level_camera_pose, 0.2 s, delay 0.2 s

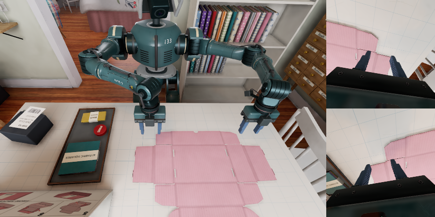R -35 512 344, 0 100 -9, 100 0 3, 56. L 375 511 354, 0 100 -9, 100 0 2, 55. Base. Camera 584, 2 74 68, 100 -3 0
R491628336500600491600500503056 L594628339500600491600500502055 B500500500

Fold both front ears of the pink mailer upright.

R492632336500600491600500502003 L594632338500600491600500502002
